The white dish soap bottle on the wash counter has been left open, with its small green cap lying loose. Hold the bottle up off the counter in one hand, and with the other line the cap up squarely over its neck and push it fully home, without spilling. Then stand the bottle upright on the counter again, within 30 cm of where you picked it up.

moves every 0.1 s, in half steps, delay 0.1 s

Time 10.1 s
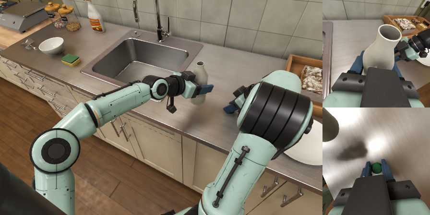C549 R556650375466587537573500568031e540562299 L530620381574545549556500417060e434585300

hold
R500484500
R497464500
R496434498
R493412498 L500498500
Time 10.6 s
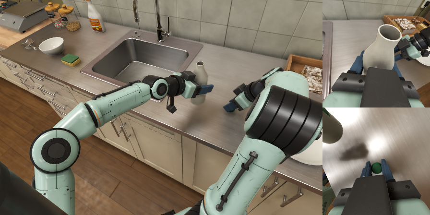C549 R555646375466587536573500568031e543562296 L530620382574545549555500417060e434585300

R486394496
R476386496
R468384495
R462384495
R458386493
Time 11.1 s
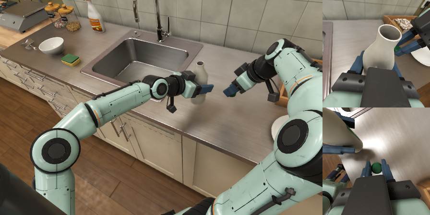C549 R551622374466587537573500568031e550561282 L530619382574545549555500417060e434585300

R457386492
R455388493500498500500
R453390497
R444400504
R432412515
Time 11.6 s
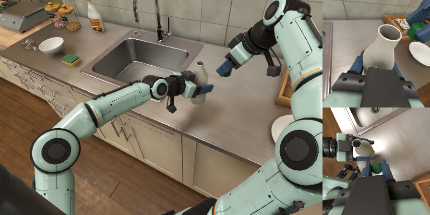C549 R539593373466587537573500568031e549560279 L530619382574545549556500417060e434585300

R424438524
R423462529
R436484529
R452494524
R473498514
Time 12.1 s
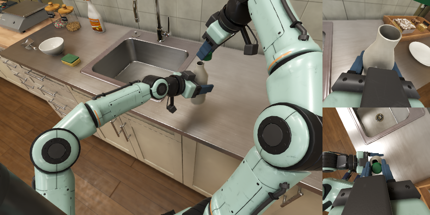C549 R525585378466587536573500568031e544560286 L530620382574545549556500417060e434585300

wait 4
R500500500
hold
hold
hold
R497508500
R494516499
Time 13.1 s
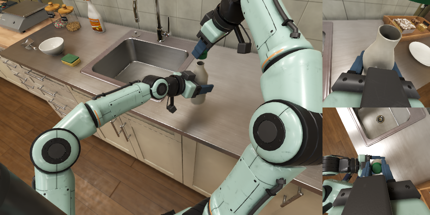C549 R523584379466587536573500568031e543560288 L530619382574545549556500417060e434585300

R494520499
R497520500
R500520500
R500518500
R500516500
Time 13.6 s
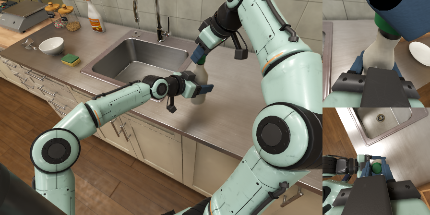C549 R522589379466587536573500568031e543559286 L530619382574545549556500417060e434585300

R500516500
R500518500
R500518500
R500516500
R500510500
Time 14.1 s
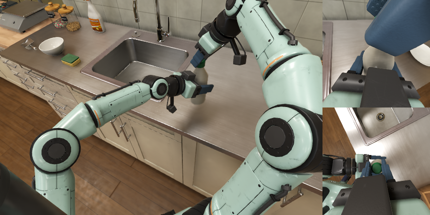C549 R522593380466587536573500568031e544559285 L530619382574545549556500417060e434585300

R499506498
hold
hold
hold
R500514500
R500524500
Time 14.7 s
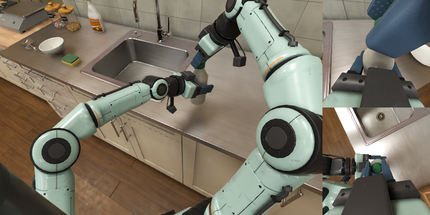C549 R522594379466587537573500568031e545560285 L530620382574545549555500417060e433585300

R500534500
R500538500
R499540498
R499540498
R499538498
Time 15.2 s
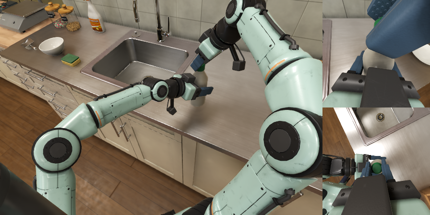C549 R522596380465586538573499568031e545560283 L530623382574546549555499417060e433586301

hold
hold
hold
R497522500
R497512500
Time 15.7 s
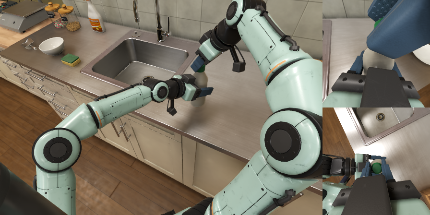C549 R522597379465586538573500568031e546560283 L530623382574545549555500417060e433586301

R497502500 L497474500
R497498500
R497496500
R497496500
R497496500
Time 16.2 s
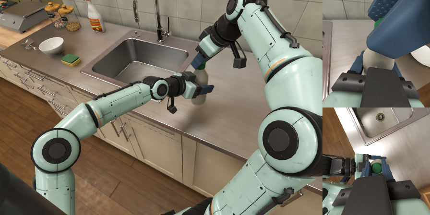C549 R522594379466586537573499568031e545559284 L531620382575545549555499417060e434586300

R498496501
R498498501
hold
hold
hold
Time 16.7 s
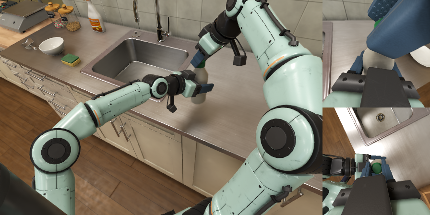C549 R522593379466586537573500568031e544559285 L530619382575545549556499417060e433585300

hold
R500498500500500500523
hold
hold
hold
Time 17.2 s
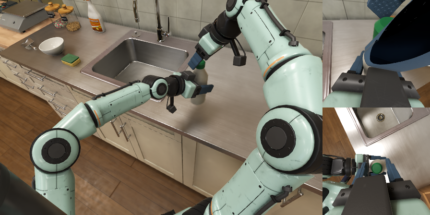C549 R522593380465586537573500568054e544559285 L530620382574546549555500417060e433585300

R502500499
R505490493
R511478488 L500502500
R519466479 L500516500
R529464469 L500534500
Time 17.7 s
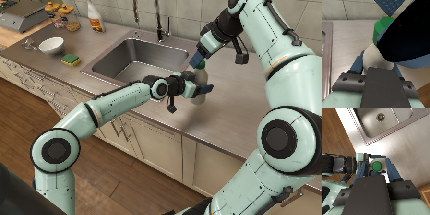C549 R523590378466586537573500568054e545559284 L530620382574545549555500417060e434585300

R543470454 L498552501
R554476443 L500560500
R562480436 L499554498
R560482438 L499540498
R548486448 L499526498
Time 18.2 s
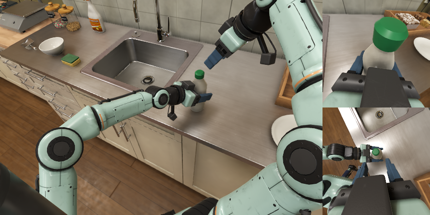C549 R534584367466586537573500568054e549560276 L530631382574545549556500417060e433589303

R534490462 L500520500
R519496479 L500514500
hold
R502500499
hold
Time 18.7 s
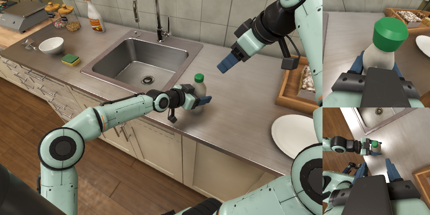C549 R540582360466586537573500568054e552561270 L530634382574545549556500417060e433590303

hold
hold
L500504500500500500534
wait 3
L499498498
L488496492
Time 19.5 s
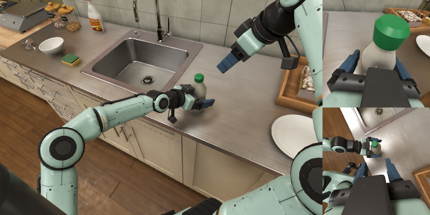C549 R540582360466586537573500568054e552561270 L530635382574545549556500417094e433590304

L473494483
L456490472
L443486462
L436478457
L435470455
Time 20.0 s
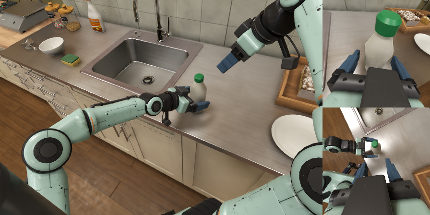C549 R540582360466586537573500568054e552561270 L523633377574545550556500417094e426586300

L435460455
L435456455
L445460465
L460470473
L480484485
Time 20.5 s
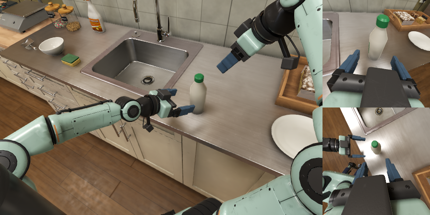C549 R540582360466586537573500568054e552561270 L508625367574545550556500417094e411579289

hold
hold
hold
hold
hold
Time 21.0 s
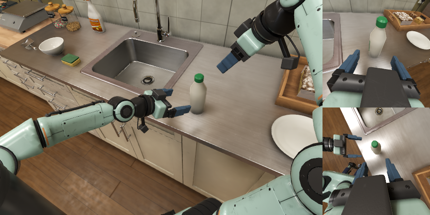C549 R540582360466586537573500568054e552561270 L506623365574545549556500417094e409578287

hold
hold
hold
hold
hold
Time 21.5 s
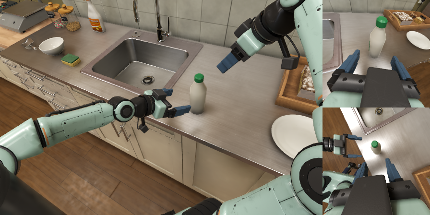C549 R540582360466586537573500568054e552561270 L506623365574545549556500417094e409578287

done
